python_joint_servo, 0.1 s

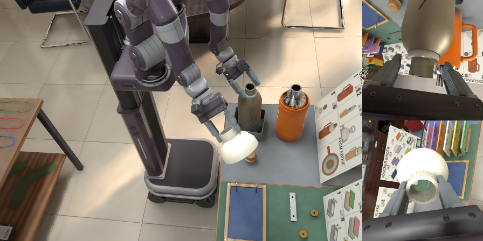R joints 39 -6 37 130 0 -29 -141, 354 -430 459, 57 -47 -68, -82 -33 -46, 55. L joints -36 36 47 101 -1 -53 0, 411 -74 273, 60 -45 -66, 60 80 -1, 80. Torso joints 918. Base. Camera 423 -1042 1344, -20 58 -79, 98 16 -13
right.servo_j([0.684, -0.103, 0.646, 2.276, 0.005, -0.503, -2.467])
right.gripper.move(0.055)
left.servo_j([-0.635, 0.635, 0.816, 1.767, -0.015, -0.926, 0.006])
left.gripper.move(0.080)
torso.move(0.918)
base.move(0.000, 0.000, 0.000)

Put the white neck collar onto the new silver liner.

right.servo_j([0.684, -0.103, 0.647, 2.276, 0.005, -0.504, -2.467])
right.gripper.move(0.040)
left.servo_j([-0.636, 0.660, 0.816, 1.744, -0.014, -0.927, 0.006])
